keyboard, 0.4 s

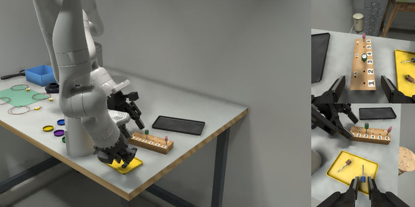R -99 557 852, 20 83 53, 93 0 -36, 21. L -72 559 1036, 56 77 -31, -49 0 -87, 76. Camera 1404, 0 40 91, 100 0 0

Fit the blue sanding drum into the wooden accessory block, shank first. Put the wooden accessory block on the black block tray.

R> d4 f15 w9 L> d12 f16 s7
